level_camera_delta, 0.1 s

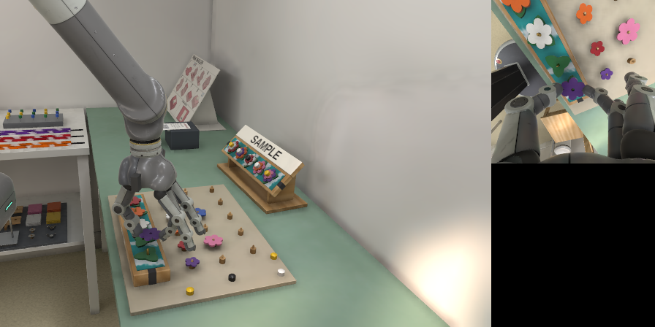R -168 487 791, 4 100 1, 99 -4 -16, 35, tips 0 -31 175, 30 100 175, 0 28 177, -30 95 176. Base. Camera 585, 3 38 93, 100 -7 0

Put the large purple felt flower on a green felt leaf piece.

R497505484499499500485t500508498i500500500m500489497r500500500 B500500500
